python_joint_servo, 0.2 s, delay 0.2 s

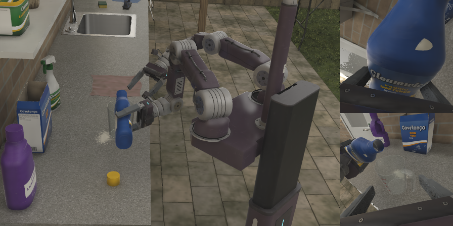R joints 0 73 50 63 74 -119, 574 35 170, 0 86 -51, 100 0 -1, 110. L joints -26 66 108 -77 83 -80, 423 295 164, 22 96 -14, 23 -19 -95, 100. Torso joints 806. Camera -743 1357 1095, 57 -67 -48, -74 -67 6
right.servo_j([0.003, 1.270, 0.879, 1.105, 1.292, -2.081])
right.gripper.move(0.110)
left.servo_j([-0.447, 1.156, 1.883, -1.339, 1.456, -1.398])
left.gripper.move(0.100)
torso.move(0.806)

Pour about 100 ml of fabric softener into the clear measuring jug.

right.servo_j([0.004, 1.268, 0.884, 1.105, 1.291, -2.084])
left.servo_j([-0.447, 1.158, 1.882, -1.336, 1.471, -1.428])
left.gripper.move(0.090)
